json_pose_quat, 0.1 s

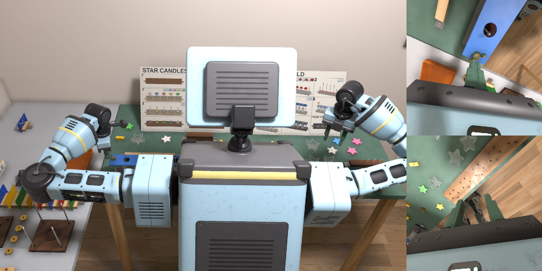R 348 -376 252, 0 0 -100, -51 -86 0, 44. L 360 477 137, 0 0 -100, -97 -24 0, 0. Base. Camera -614 109 1164, 73 0 -68, 1 -100 1
{"right": {"position": [0.348, -0.376, 0.252], "rotation": [0.001, 0.964, -0.264, -0.001], "gripper": 0.044}, "left": {"position": [0.360, 0.477, 0.137], "rotation": [0.001, -0.787, 0.617, -0.002], "gripper": 0.000}, "base": [0.000, 0.000, 0.000]}

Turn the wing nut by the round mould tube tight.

{"right": {"position": [0.350, -0.375, 0.251], "rotation": [0.002, 0.964, -0.264, -0.002]}, "left": {"position": [0.383, 0.455, 0.136], "rotation": [0.003, -0.787, 0.616, -0.001]}}
